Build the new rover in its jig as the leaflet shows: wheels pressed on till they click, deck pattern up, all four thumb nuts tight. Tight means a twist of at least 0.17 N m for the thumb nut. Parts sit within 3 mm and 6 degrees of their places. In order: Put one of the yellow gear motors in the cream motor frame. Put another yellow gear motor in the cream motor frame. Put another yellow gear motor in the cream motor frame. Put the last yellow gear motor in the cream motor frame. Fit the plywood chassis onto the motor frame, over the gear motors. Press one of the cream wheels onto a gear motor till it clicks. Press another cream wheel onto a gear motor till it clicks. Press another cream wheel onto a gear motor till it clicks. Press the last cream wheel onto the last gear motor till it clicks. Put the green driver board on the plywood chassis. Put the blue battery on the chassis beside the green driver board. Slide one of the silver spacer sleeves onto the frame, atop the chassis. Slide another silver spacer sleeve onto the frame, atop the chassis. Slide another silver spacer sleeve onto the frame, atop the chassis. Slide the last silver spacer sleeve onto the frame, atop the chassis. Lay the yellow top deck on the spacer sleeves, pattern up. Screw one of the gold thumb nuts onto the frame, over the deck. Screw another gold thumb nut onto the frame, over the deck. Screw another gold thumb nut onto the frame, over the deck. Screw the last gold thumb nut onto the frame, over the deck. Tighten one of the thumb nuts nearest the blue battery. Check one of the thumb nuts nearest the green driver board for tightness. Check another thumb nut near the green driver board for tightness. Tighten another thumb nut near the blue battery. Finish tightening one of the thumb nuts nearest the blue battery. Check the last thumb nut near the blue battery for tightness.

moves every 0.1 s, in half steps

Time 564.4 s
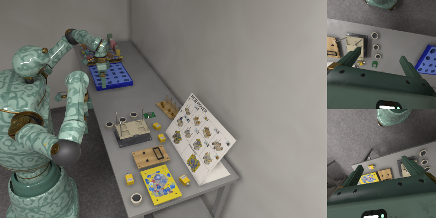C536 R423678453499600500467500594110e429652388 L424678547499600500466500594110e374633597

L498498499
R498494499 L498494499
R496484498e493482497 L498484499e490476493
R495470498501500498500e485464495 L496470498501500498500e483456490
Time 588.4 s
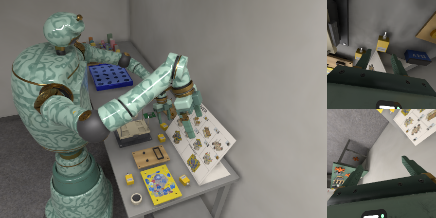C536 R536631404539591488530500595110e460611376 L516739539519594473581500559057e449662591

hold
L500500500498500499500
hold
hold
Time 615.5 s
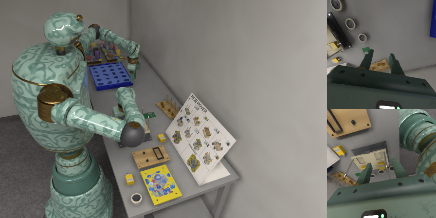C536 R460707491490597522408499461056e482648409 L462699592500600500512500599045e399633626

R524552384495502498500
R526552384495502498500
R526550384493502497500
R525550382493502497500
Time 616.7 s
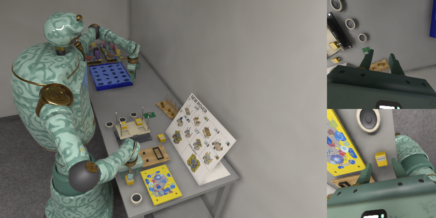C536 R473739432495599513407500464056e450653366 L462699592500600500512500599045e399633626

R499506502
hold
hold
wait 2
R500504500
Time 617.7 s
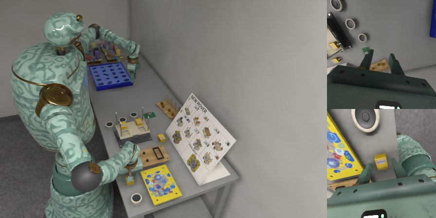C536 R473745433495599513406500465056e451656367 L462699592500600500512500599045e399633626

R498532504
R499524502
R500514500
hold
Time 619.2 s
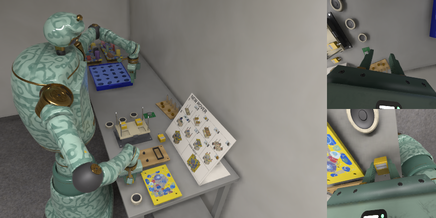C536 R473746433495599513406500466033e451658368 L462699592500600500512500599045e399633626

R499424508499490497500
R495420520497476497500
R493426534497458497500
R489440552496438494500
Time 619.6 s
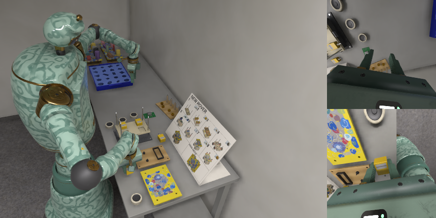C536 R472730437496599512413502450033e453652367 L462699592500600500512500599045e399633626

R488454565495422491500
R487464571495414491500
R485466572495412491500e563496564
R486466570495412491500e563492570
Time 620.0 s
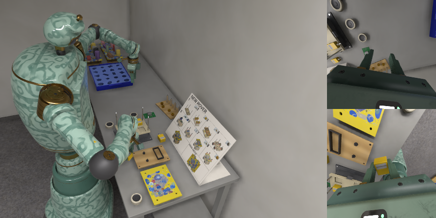C536 R470722452497600506458504409033e465652378 L462699592500600500512500599045e399633626

R486466570494412493500
R485468572495414496500
R487466573495414498500
R486466570495412498500
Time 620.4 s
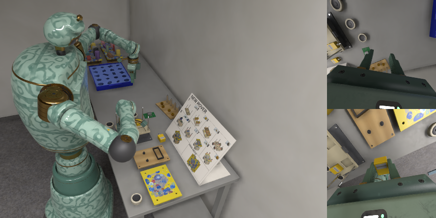C536 R467715467498600501522501403033e477650396 L462699592500600500512500599045e399633626

R486466570495412498500
R483466571494412499500
R485466572491414500500
R486466570493414501500
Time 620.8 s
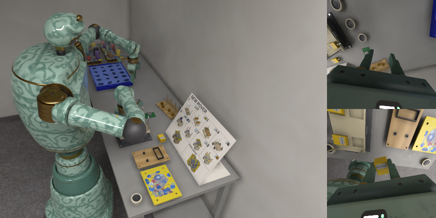C536 R464708482500600495577497436033e484646416 L462699592500600500512500599045e399633626

R486466570492412503500
R484466570492412503500e503496589
R485468568491414505500e498500587
R486478564491420505500
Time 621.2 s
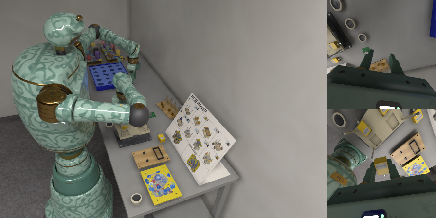C536 R461701497502599490600498497033e485644435 L462699592500600500512500599045e399633626

R489496559493430506500
R491528544494446504500
R494562528497464501500
R497590512500482500500
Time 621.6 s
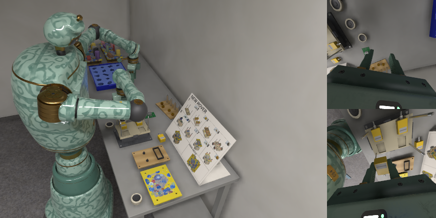C536 R459706507504599487593502537033e482651447 L462699592500600500512500599045e399634626

R499604502e472594494
R499596497e472584489
R499576497e474564490
R501546498e484538493
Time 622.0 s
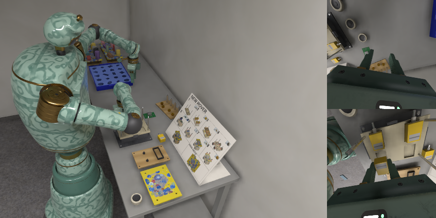C536 R459726507504599487592502540033e476668446 L462699592500600500512500599045e399633626

R501524498
R499510497
R499502497500500500500
hold
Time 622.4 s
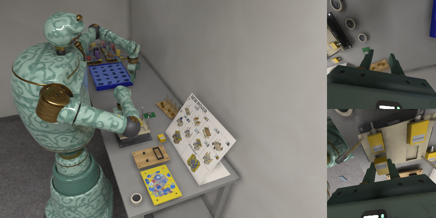C536 R459729507504599487592502539033e475670445 L462699592500600500512500599045e399633626

hold
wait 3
R501504498
R501510498
R502518496499498497500
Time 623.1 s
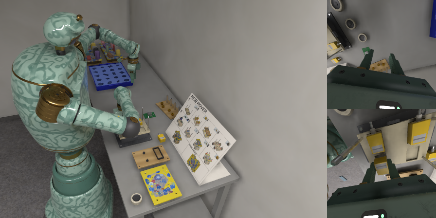C536 R459730507504599487592502539033e475671445 L462699592500600500512500599045e399633626

R502522496
R499520497
R499516497
R500510500
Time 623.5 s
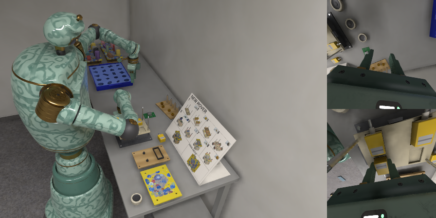C536 R459734506505599487592501540033e473674444 L462699592500600500512500599045e399633626

R500504500
hold
R498500499
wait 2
R500500500
hold
R500500500
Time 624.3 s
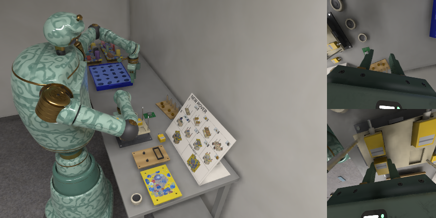C536 R459735506505599487592501540033e473674444 L462699592500600500512500599045e399633626

R500502500502500501512
hold
R500500500500500500500
hold
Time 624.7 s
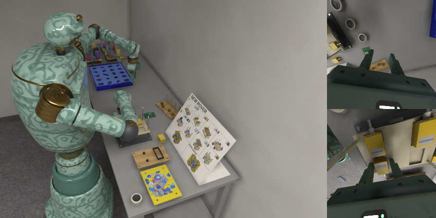C536 R460736506504599487592501540045e473675444 L462699592500600500512500599045e399633626

hold
hold
R498486499 L509502491500502500511
R498470499 L519506478500508500500
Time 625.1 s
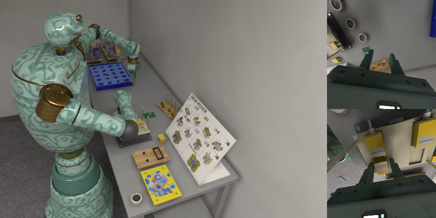C536 R459735506505599487592501540045e473674444 L463699592500600500512500599054e400633626

R500444500 L539512458502514501500
R501420498 L559520439502522501500
R500400496500502500500 L574526424500528500500
R501394494500508500500 L583528415500530500500
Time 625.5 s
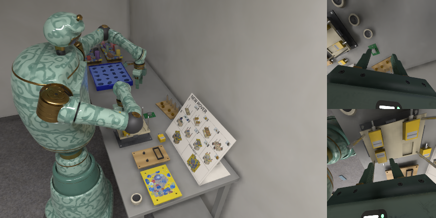C536 R460719506505599488592500540045e479662445 L475703580499600501527500596056e418633621

R503408484501522498500 L584528411502532501500
R507428470502540496500 L586530407501534498500e611510430
R514458456504560495500 L582530406501534498500
R516478446505574494500e513464442 L578530406501534498500
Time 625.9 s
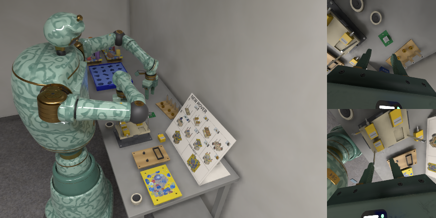C536 R461704500505599488599497513045e484646440 L493710561498600502549499587056e442635606

R519490438506582492500 L565532400500534500500
R518496436506586492500 L552534392500536500500
R518498436506586492500 L539536386500538500500
R520496437505586494500 L530536382503538499500
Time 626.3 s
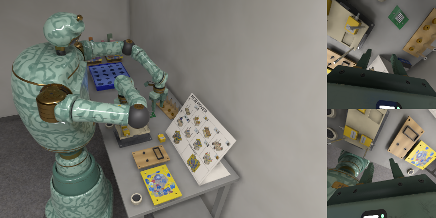C536 R465702489504599490591492460045e485640425 L504716542497600503568500574056e457642587

R520496437505588494500 L526538380503540499500
R517496438505588494500 L524540385500538500500
R519496438505588494500e486482425 L521550402500532500500
R520496437505586494500 L516560422500526500500
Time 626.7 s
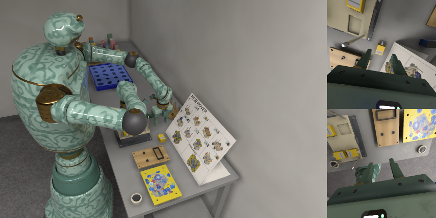C536 R470702474503600492540491409045e483635409 L510727515497600505586500550056e464651563

R520496437505586494500 L511562452499516497500
R518496436505588494500 L506558476499508497500
R517496438504586495500 L502540495
R517496438504588495500 L501524498
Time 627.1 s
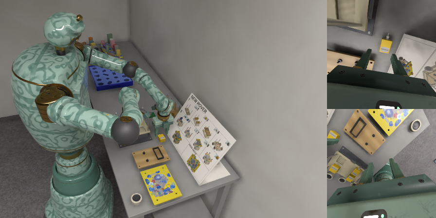C536 R474701461502600494477495403045e477631394 L511738508497600505590501543056e464659553

R520496437504588495500
R520496437504588495500
R518496436503586497500 L499498502500502500500
R518496436503586497500
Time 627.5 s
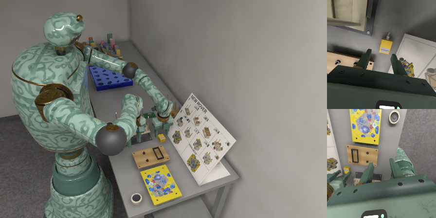C536 R478700447502600496422499437045e468629380 L511739508498600505590500543056e464659553

R520496437503586497500
R519496438503586497500
R518496436503588497500
R518496436501588498500
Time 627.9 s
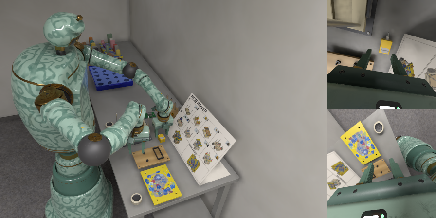C536 R482700434501600498400501496045e458629369 L511739508498600505590500543056e464659553

R518496436501588498500
R518498436503588499500
R518496436503588497500
R517496438503584499500
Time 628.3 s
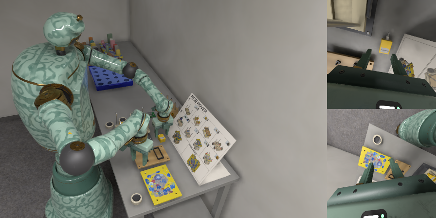C536 R486699420501600499418501557045e448630362 L511739508498600505590500543056e464659553

R517496444503578499500
R514498454503566499500
R510498467500546500500
R505498478500528500500
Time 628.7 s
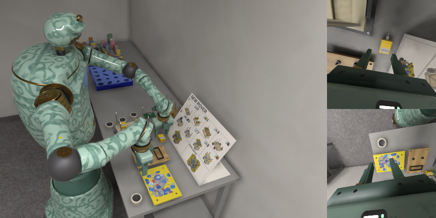C536 R490699410500600500455500589045e442631358 L511739508498600505590500543056e464659553

R502498490500514500500
hold
hold
hold
L502504501
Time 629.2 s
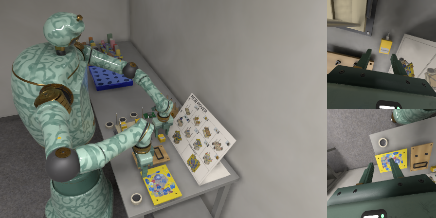C536 R490699409500600500460500592045e441631358 L511739508498600505590500543056e464659553

L503512503
L506524505
L508532506
L506536505
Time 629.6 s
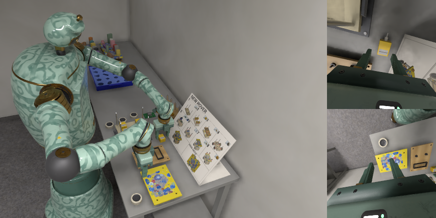C536 R490699409500600500460500592045e441631358 L513744509497600505590501543056e463662550

L505534502
L504524502501498498500
L500514500
L499506502
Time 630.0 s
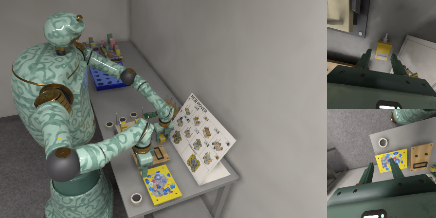C536 R490699409500600500460500592045e441631358 L514750509498600505590500543056e461666546

hold
hold
L500498500500500500464
hold
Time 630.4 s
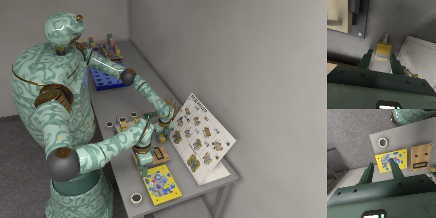C536 R490699409500600500460500592045e441631358 L514750510498600505590500543050e461666546

hold
hold
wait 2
L498486499
L498468499
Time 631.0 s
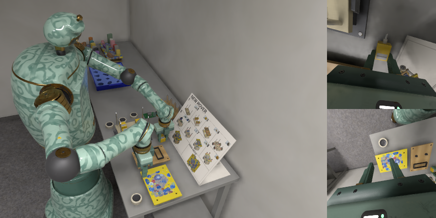C536 R490699409500600500460500592045e441631358 L514749510498600505590500543033e461665547

L500438500e515460531
L497414501499504502500e518446539
L492400503499514502500e515440544
L489398504499528502500e511442544
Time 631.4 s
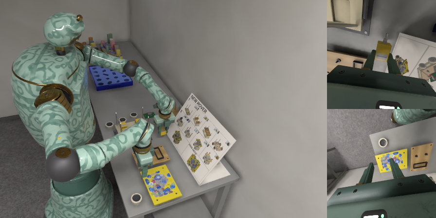C536 R490699409500600500460500592045e441631358 L513736510498600505591500541033e465655555

L481408507499550502500e506450545
L474424508497568503500
L470434508497580503500
L467438509497588503500
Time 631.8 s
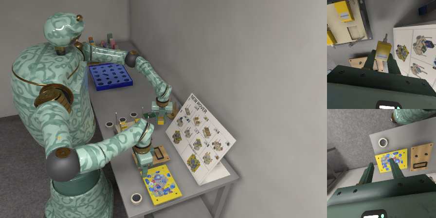C536 R490699409500600500460500592045e441631358 L509717511499600503600501503033e465647565

L465440508497592503500
L467440509497594503500
L467442509497592501500
L467446509498590499500
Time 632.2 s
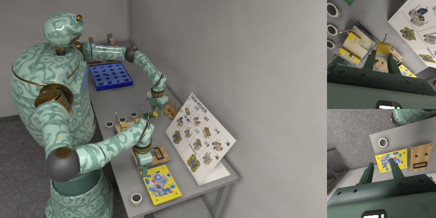C536 R490699409500600500460500592045e441631358 L503705513499600501580501440033e463643573

L465456508498592499500
L467468509498592499500
L466482511498592499500
L466494511498590499500
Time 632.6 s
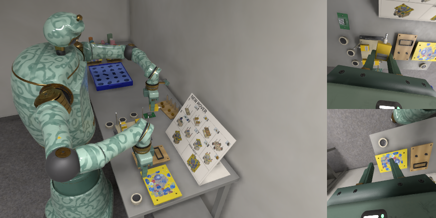C536 R490699409500600500460500592045e441631358 L495696515501600499517499401033e461644579

L467500509498592499500
L467500509499590497500
L465500508499592497500
L467502509497588497500
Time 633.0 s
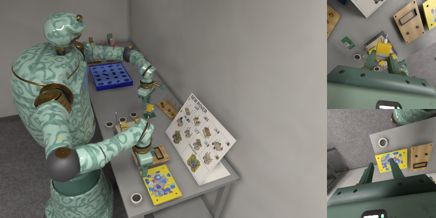C536 R490699409500600500460500592045e441631358 L488696517501600497451498413033e457650584

L470510508498584495500
L472522509500576496500
L478546505499560497500
L487570505499540497500
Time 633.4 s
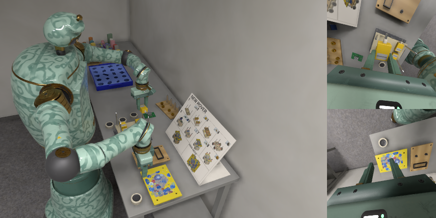C536 R490699409500600500460500592045e441631358 L482702518501600495412499452033e453658587

L494594504501520498500e466584493
L497608501e462586487
L498598499
L500576500
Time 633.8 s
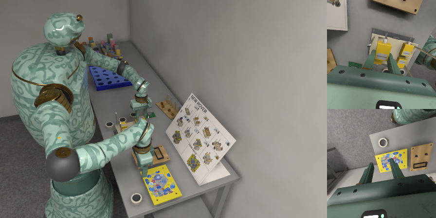C536 R490699409500600500460500592045e441631358 L481722519501600496408499460033e446675584

L500546500498500499500
L501522498
L500508500
hold
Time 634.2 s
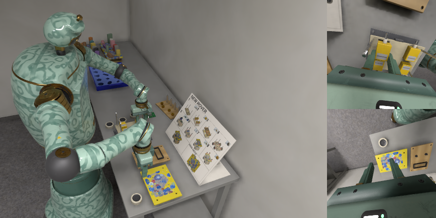C536 R490699409500600500460500592045e441631358 L481729519501600495408499460033e444679583

hold
hold
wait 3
L498504499
L498510499
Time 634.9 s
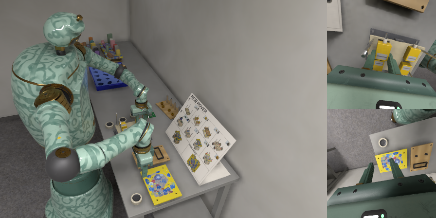C536 R490699409500600500460500592045e441631358 L481730519501600495408499460033e444679583

L498518499503500499500
L498522499
L498520499
L499514502
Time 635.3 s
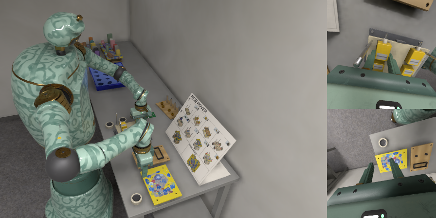C536 R490699409500600500460500592045e441631358 L481734519501600496408500460033e443681582

L499508502500498500500
L500506500
hold
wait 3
L500500500
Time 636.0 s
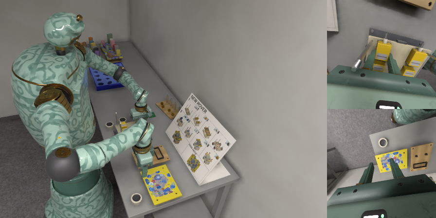C536 R490699409500600500460500592045e441631358 L481735519501600497409500459033e442682582

L500502500
L500502500500500500512
hold
hold
hold
